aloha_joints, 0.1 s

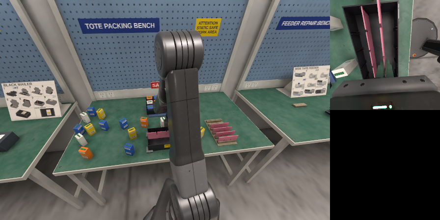R joints -38 35 105 0 40 -81, 412 194 105, 0 -1 -100, -87 -50 0, 2. Torso joints 475. Base. Camera -90 34 727, 72 29 -63, 38 -93 0
[-0.668, 0.607, 1.840, -0.006, 0.697, -1.418, 0.02, 0.475, 0.000, 0.000, 0.000]

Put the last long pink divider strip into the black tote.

[-0.666, 0.631, 1.845, -0.003, 0.666, -1.421, 0.00, 0.475, 0.000, 0.000, 0.000]
